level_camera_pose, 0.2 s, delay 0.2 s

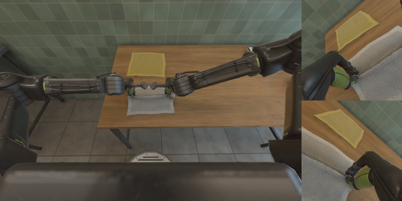R 92 487 360, -3 100 2, -1 -2 100, 1, tips 15 33 125, 24 48 125, 6 50 125, -10 43 56, -22 42 51. L -101 488 353, 5 100 0, 0 0 -100, 1, tips 16 -33 125, 25 -48 125, 6 -50 125, -10 -43 56, -22 -42 51. Base. Head 0 57. Camera 540, 0 84 54, 100 0 0
R523622340497600502499498600001t500500500i500500500m500500500r500500500l500500500 L475622338505600500500500400001t500500500i500500500m500500500r500500500l500500500 B500500500 E500500

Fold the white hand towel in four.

R523614340498600502499498600000t502523492i497490496m499492495r499500500 L475614339505600499499499400000t501478493i497508497m499508496l501501501
